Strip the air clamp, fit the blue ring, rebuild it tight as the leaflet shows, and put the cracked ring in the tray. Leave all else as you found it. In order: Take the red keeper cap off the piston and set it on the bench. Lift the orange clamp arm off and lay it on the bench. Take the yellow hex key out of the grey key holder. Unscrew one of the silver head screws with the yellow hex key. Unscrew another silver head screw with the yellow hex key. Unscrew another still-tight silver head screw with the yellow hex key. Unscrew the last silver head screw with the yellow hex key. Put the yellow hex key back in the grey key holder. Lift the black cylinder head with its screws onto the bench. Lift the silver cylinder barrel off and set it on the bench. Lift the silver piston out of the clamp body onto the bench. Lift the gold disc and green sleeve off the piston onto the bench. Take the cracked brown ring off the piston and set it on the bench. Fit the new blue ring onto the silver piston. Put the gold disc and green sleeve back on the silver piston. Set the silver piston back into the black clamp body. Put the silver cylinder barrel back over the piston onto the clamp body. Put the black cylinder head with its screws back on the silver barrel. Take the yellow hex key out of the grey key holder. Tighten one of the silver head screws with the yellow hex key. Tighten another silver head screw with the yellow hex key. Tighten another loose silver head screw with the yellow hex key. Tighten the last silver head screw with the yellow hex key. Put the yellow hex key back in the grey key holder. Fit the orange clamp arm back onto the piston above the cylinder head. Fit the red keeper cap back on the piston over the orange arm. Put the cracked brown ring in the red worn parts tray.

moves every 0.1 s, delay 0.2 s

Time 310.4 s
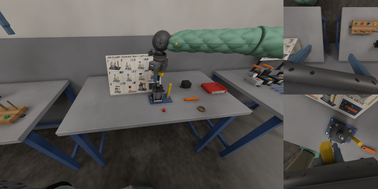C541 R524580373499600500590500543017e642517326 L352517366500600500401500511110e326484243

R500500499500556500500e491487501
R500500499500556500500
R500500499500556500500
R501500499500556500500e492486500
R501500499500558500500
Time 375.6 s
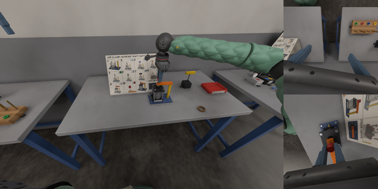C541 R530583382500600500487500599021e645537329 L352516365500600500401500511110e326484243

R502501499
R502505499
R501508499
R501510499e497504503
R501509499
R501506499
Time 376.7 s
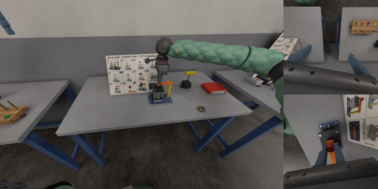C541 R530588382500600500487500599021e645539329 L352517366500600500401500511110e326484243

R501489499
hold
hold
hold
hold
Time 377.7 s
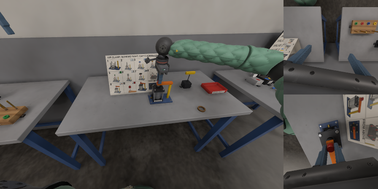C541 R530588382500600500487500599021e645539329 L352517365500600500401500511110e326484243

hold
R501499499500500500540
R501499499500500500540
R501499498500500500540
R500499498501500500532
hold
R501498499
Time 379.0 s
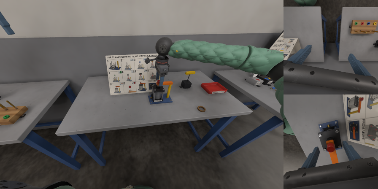C541 R530587382500600501487500599070e645538329 L352517365500600500401500511110e326484243

R530477488
R543489484e531499473
R550502482e536507468
R551511482e536511466
R549514483
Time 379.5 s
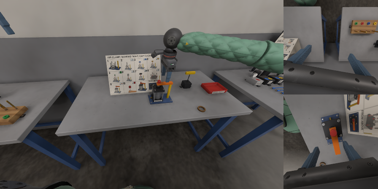C541 R544579377500600501487499599070e658536317 L352516365500600500401500511110e326484243

R550517482499500500500
R549517482
R550517481
R548517482e526510460
R547520483
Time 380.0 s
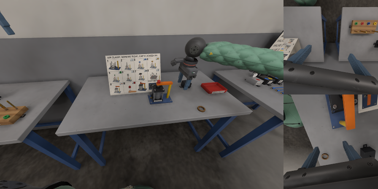C541 R570587368500600500487500599070e676544295 L351517366500600500401500511110e325484243

R547522483
R545527483
R542531485
R535535488e512513471
R529539489e508511477
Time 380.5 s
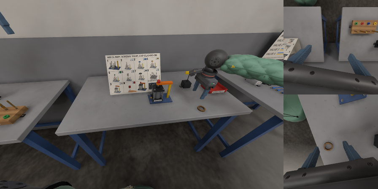C541 R595601359500600500487500599070e688550273 L351516366500600500401500511110e325484244

R517534493
R508527496
R502512499
R501504499
hold
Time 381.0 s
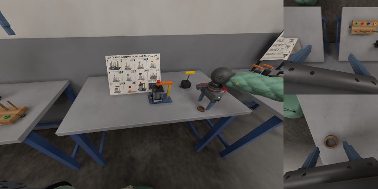C541 R604617356500600500487500599070e690555265 L351517366500600500401500511110e325484244

hold
hold
hold
R500499500
R499498500
hold
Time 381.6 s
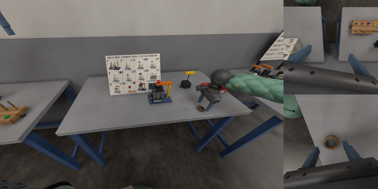C541 R604618356500600500487500599070e691555265 L351517366500600500401500511110e325484244

hold
hold
R501508499
R502516499500501500500
R502517498
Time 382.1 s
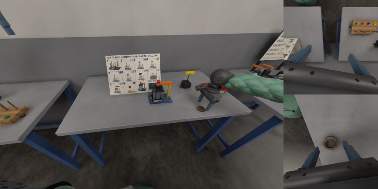C541 R603619356500600500487500599070e690556265 L351517366500600500401500511110e325484244

R501511498
R501507499
R500504499
R500502499
hold
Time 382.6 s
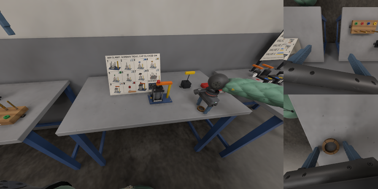C541 R604625356500600500488500599070e690558265 L351517366500600500401500511110e325484244

hold
R501499499500500500460
R501499499500500500460
R501498499500500500460
R501498499500500500460
R500498499500500500490
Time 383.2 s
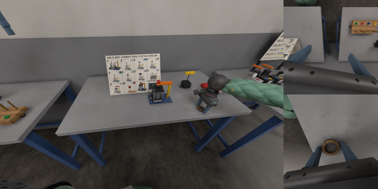C541 R604625356500600500488500599049e690558265 L351517366500600500401500511110e325484244

R500492499501500501490
R502484501501499501490
R512478511
R521477522e498491508
R530482531
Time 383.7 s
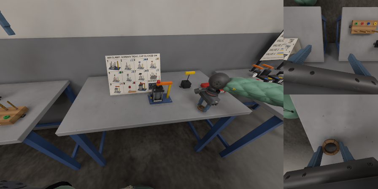C541 R604621357500600501487499599049e691556264 L351517366500600500401500511110e325484244

R535489536
R537493538
R538494539
R537494537
R537494537e492498520
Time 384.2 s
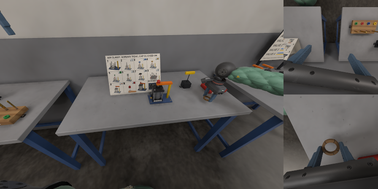C541 R623614377499600500487500599049e689554269 L351517366500600500401500511110e325484244

R537494539e491497522
R537494539e489497525
R537495538
R537494538
R536496537
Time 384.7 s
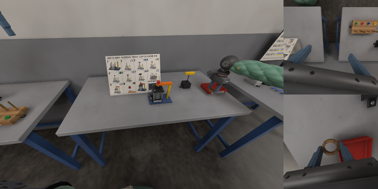C541 R643611398499600500487500599049e685553278 L351517366500600500401500511110e325485243

R534500535
R526506526
R516510517
R508508507
R502503501500500499500
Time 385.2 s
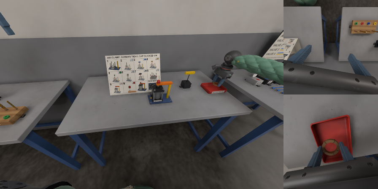C541 R657613412499600500487500599049e680554288 L351517366500600500401500511110e325485243

hold
hold
hold
hold
R497506498
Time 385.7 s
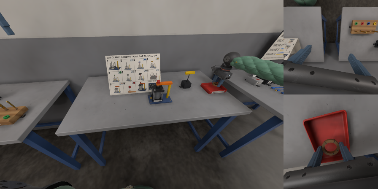C541 R658614414500600500487500599049e680555289 L351517366500600500401500511110e325485243

R494514498
R495520498
R499519499501501500500e497505505
R501515499
R501508499
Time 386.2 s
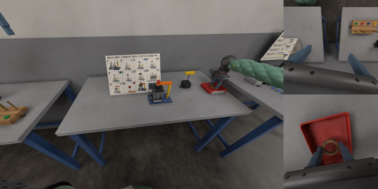C541 R656623413500600500488500599049e680557289 L351517366500600500401500511110e325485243

hold
hold
R500499499500500500518
hold
hold
hold
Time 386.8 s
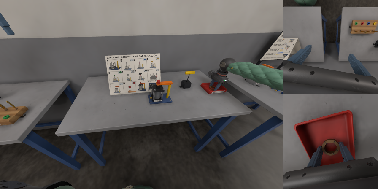C541 R656624414500600500488500599057e680557289 L351516366500600500401500511110e325485243

R500497498
R500486498
R500472499
R500457500
R500448499
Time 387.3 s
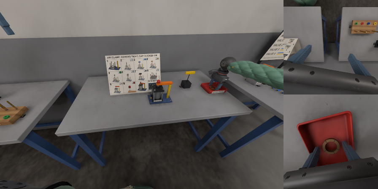C541 R656619413500600500488500599067e680556288 L351516366500600500401500511110e325485243

R500446499
R501447499
R501457499e495485508
R500470499e495489508
R500484499e496495506
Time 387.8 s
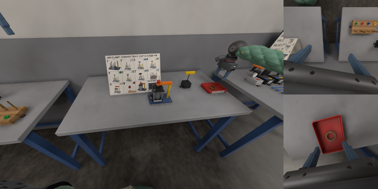C541 R656592413500600501488499599067e680548289 L351517366500600500401500511110e325485243

Re496497507
hold
R500498499
hold
hold
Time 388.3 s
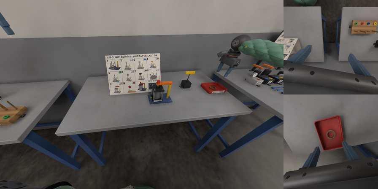C541 R656589413500600500488500599067e679545289 L351516366500600500401500511110e325484243

hold
hold
hold
hold
hold
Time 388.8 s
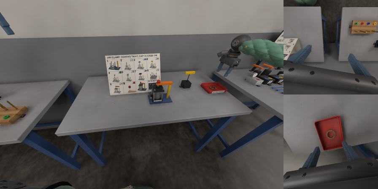C541 R656589413500600500488500599067e679545289 L351516366500600500401500511110e325484243

hold
hold
hold
hold
hold
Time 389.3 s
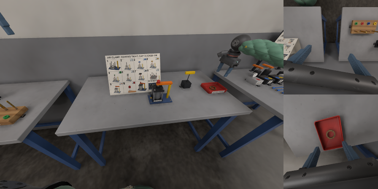C541 R656589413500600500488500599067e679545289 L351516366500600500401500511110e325484243

done
